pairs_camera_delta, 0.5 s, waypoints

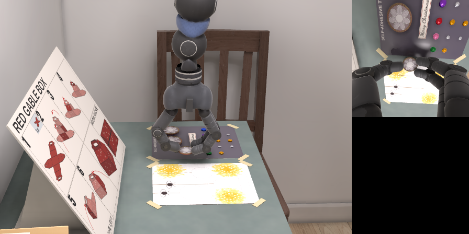R 25 79 1248, -1 91 42, 100 -1 6, 25, tips 0 -27 159, 15 21 160, -15 20 160. Base. Camera 1426, 1 -91 -42

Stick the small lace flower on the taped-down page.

position x=+73 y=+41 z=-68 rotation rx=-0.1 ry=+0.1 rz=-0.2 grip=-15 thumb thumb_x=+0 thumb_y=+2 thumb_z=-1 index index_x=+0 index_y=-3 index_z=-1 middle middle_x=+0 middle_y=-2 middle_z=-1 | base forward=+0 left=+0 turn_left=+0.0
